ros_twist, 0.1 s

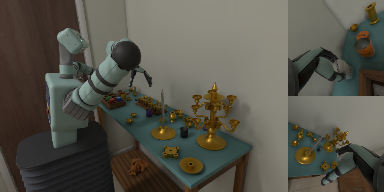R 359 -195 335, 0 -1 -100, 82 -57 1, 81, tips 13 -10 103, 18 89 104, 3 90 105. L 504 686 58, 6 4 -100, -69 -72 -7, 42, tips 13 -10 105, 18 -65 105, 3 -65 105. Base. Camera -51 -950 580, 46 82 -33, 86 -51 -6

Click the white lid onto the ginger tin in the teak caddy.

right_twist: {linear: {x: -0.001, y: -0.005, z: 0.000}, angular: {x: 0.00, y: 0.00, z: 0.00}}
right_gripper: {position: 0.081}
right_thumb: {thumb_x: 0.000, thumb_y: 0.000, thumb_z: 0.000}
right_index: {index_x: 0.000, index_y: 0.000, index_z: 0.000}
right_middle: {middle_x: 0.000, middle_y: 0.000, middle_z: 0.000}
left_twist: {linear: {x: -0.003, y: -0.003, z: -0.026}, angular: {x: -0.09, y: 0.08, z: 0.00}}
left_gripper: {position: 0.027}
left_thumb: {thumb_x: 0.000, thumb_y: 0.000, thumb_z: 0.000}
left_index: {index_x: 0.000, index_y: 0.000, index_z: 0.000}
left_middle: {middle_x: 0.000, middle_y: 0.000, middle_z: 0.000}
cmd_vel: {linear: {x: 0.000, y: 0.000}, angular: {z: 0.00}}
